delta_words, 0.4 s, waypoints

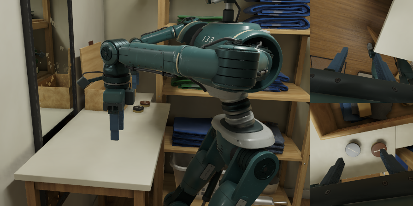R -91 408 1618, 1 100 1, 11 -1 99, 82. L -92 325 787, 0 100 1, 8 -1 100, 60. Base. Camera 542, 1 30 95, 100 -2 0

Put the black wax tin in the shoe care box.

R right 18 down 44 near 40 tipaway 0 B500500500
